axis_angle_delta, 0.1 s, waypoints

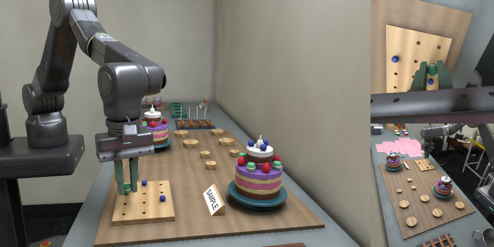R 387 -569 71, 0 0 -100, -96 -26 0, 17. Base. Camera 423 -1140 357, 15 96 -25, 99 -16 0

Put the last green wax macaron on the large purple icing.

position: 2.5 9.1 2.7; rotation: 0.01 0.01 1.00 3.5; gripper: 1.1
base: 0.0 0.0 0.0
